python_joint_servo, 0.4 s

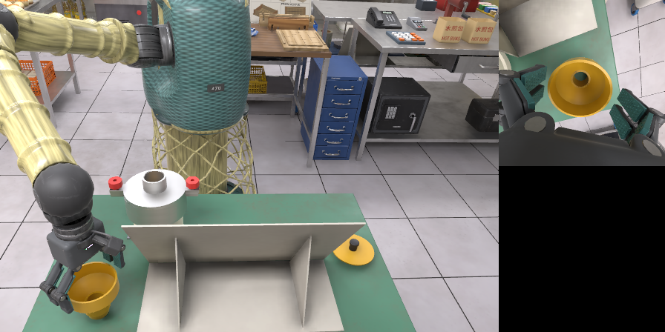R joints 121 45 42 80 -63 -71 -18, 855 -437 96, -1 -1 -100, 63 -77 0, 112. Torso joints 528. Camera 1412 -339 728, -76 30 -57, 34 94 5
arm.servo_j([2.111, 0.777, 0.725, 1.390, -1.100, -1.245, -0.318])
arm.gripper.move(0.112)
torso.move(0.528)

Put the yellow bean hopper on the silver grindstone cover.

arm.servo_j([2.082, 0.785, 0.737, 1.396, -1.121, -1.227, -0.309])
